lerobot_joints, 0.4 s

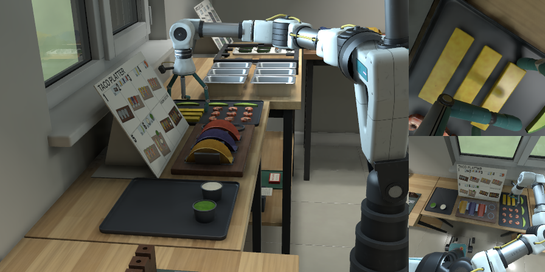R joints 92 70 -82 65 -94 93 -90, 570 -562 17, 0 0 -100, -10 -99 0, 119, tips 0 53 154, 62 36 200, -64 36 200. Torso joints 276. Camera 385 1229 614, 6 -93 -36, -100 -5 -4
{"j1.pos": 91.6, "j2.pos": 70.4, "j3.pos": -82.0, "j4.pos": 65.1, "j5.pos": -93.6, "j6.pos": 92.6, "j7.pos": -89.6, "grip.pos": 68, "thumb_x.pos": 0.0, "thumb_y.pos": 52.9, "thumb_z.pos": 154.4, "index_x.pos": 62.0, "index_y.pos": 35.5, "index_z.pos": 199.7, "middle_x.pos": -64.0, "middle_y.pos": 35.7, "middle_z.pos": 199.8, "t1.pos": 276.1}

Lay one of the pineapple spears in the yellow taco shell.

{"j1.pos": 92.3, "j2.pos": 70.4, "j3.pos": -81.8, "j4.pos": 65.1, "j5.pos": -93.8, "j6.pos": 93.6, "j7.pos": -89.6, "grip.pos": 59, "thumb_x.pos": 0.0, "thumb_y.pos": 53.0, "thumb_z.pos": 154.2, "index_x.pos": 56.3, "index_y.pos": 35.6, "index_z.pos": 200.3, "middle_x.pos": -59.6, "middle_y.pos": 36.1, "middle_z.pos": 199.7, "t1.pos": 276.1}
